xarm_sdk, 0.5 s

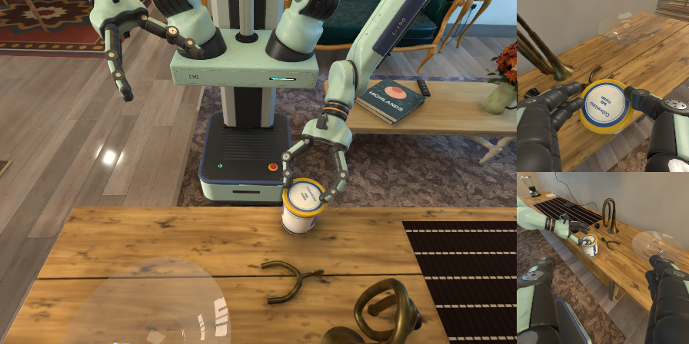R 485 -161 356, 57 64 -52, 71 -70 -10, 152, tips 0 -92 177, 15 90 178, -15 90 178. L 650 167 157, 75 -33 -57, -49 -86 -13, 70, tips 0 47 175, 15 -46 177, -15 -45 177. Camera 994 43 653, -62 1 -79, -1 100 2
right.set_servo_cartesian([485.1, -161.4, 356.0, -169.4, -58.2, 36.1])
right.set_gripper_position(850)
right.move_thumb(0.0, -91.8, 176.7)
right.move_index(15.2, 90.1, 178.2)
right.move_middle(-15.2, 90.1, 178.2)
left.set_servo_cartesian([649.8, 166.9, 156.8, -167.0, -53.9, -40.0])
left.set_gripper_position(391)
left.move_thumb(0.0, 46.9, 175.1)
left.move_index(15.2, -45.9, 176.6)
left.move_middle(-15.2, -45.4, 176.7)

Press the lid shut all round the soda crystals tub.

right.set_servo_cartesian([485.4, -161.6, 355.7, -169.4, -58.1, 36.1])
left.set_servo_cartesian([649.8, 166.8, 136.2, -167.3, -54.2, -40.3])
left.set_gripper_position(397)
left.move_thumb(0.0, 47.9, 175.5)
left.move_index(15.2, -45.9, 176.2)
left.move_middle(-15.2, -45.2, 177.5)
